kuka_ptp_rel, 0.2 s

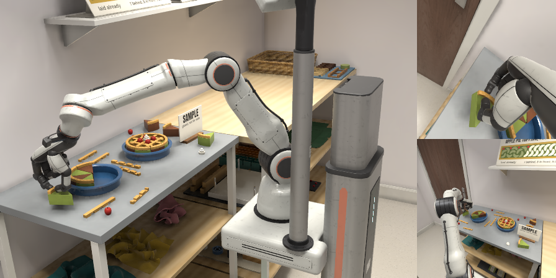R joints -43 26 80 -44 60 40, 615 426 911, -6 0 -100, 100 1 -6, 2, tips 24 48 154, 26 80 157, 9 63 90, -14 58 81, -31 58 73. Torso joints 365. Base. Camera -468 1327 1564, 48 -80 -35, -86 -50 -4

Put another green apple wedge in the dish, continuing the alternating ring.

PTP_REL {A1 0.61, A2 -1.46, A3 -1.03, A4 -2.70, A5 5.39, A6 2.14}
GRIP(0.0)
SET_thumb({thumb_x -0.3, thumb_y 1.0, thumb_z -0.6})
SET_ring({ring_x 0.5, ring_y 1.4, ring_z -1.2})
SET_little({little_x -0.6, little_y 0.9, little_z -0.4})
